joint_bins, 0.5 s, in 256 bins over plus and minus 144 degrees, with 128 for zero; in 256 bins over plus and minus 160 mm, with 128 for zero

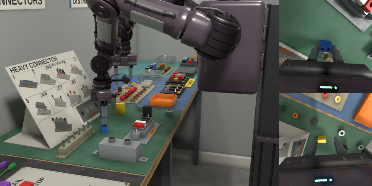R joints 126 41 -132 104 -67 21 -149, 491 -233 132, 0 0 -100, -90 -44 0, 47. L joints 112 8 -127 94 -55 19 23, 477 31 48, 0 0 -100, -48 88 0, 36. Torso joints 739. Base. Camera 11 1108 464, 28 -92 -26, -96 -29 0

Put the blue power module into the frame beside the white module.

128 128 128 128 128 128 128 110 130 130 132 133 124 128 139 0 128 128 128 128
